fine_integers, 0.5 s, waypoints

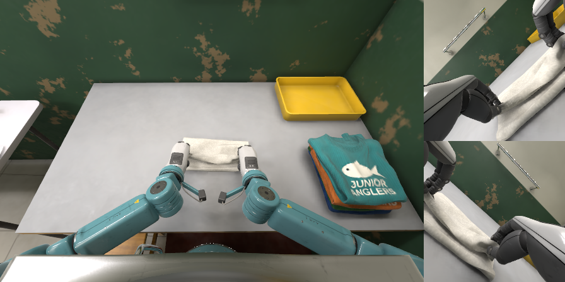R 431 -100 36, 45 0 -89, 89 -4 45, 0, tips 16 45 122, 21 57 125, 4 54 123. L 444 90 35, 46 1 -89, -89 5 -45, 0, tips 15 -45 122, 20 -57 125, 4 -54 124. Base. Head 0 56. Camera 131 0 593, 56 0 -83, 0 -100 0
43141,-10034,3552,20048,19181,4777,0,1646,4481,12169,2135,5737,12455,394,5352,12330,44380,8954,3543,-19065,19954,-4531,0,1513,-4524,12186,2007,-5683,12473,352,-5441,12414,0,0,0,5,9798

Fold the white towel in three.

42772,-9953,3520,19594,18751,5441,0,1844,6350,11269,2009,4209,11826,438,4850,12065,44093,8891,3510,-18597,19473,-5181,0,1813,-6428,11275,1957,-4136,11848,421,-4813,12103,9,0,0,7,9784
